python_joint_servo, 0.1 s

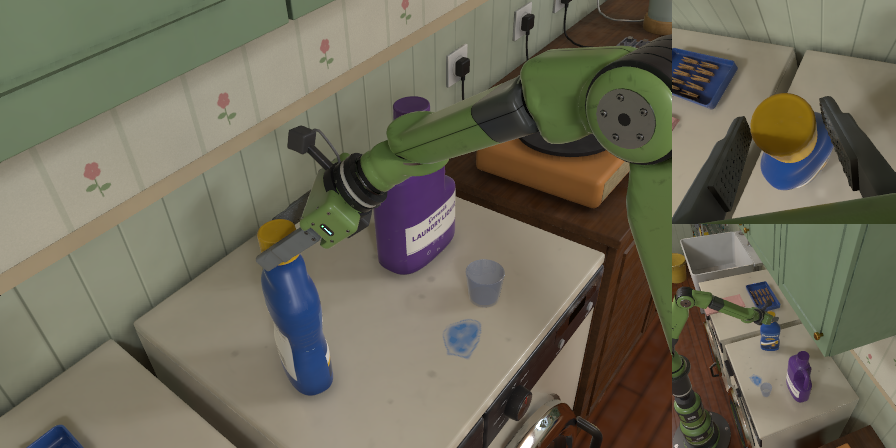R joints -34 23 102 -97 -40 -88, 367 398 248, 18 77 -61, 97 -23 0, 63. Camera -235 292 735, 79 3 -61, -5 -99 -11
arm.servo_j([-0.589, 0.396, 1.782, -1.700, -0.701, -1.540])
arm.gripper.move(0.063)

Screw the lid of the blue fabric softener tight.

arm.servo_j([-0.541, 0.457, 1.683, -1.726, -0.914, -1.518])
